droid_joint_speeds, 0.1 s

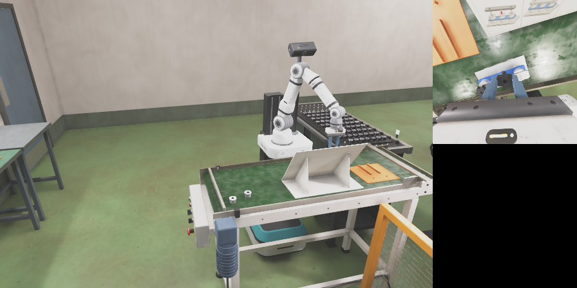R joints -27 11 122 0 47 -143, 425 188 141, 0 1 -100, -17 -99 -1, 32. Torso joints 580. Base. Camera 1935 -857 932, -90 17 -41, 20 98 -3

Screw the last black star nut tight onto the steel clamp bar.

[0.23, -0.23, 0.39, 0.03, -0.14, -1.07, 0.82, 0.000, 0.000, 0.000, 0.00]
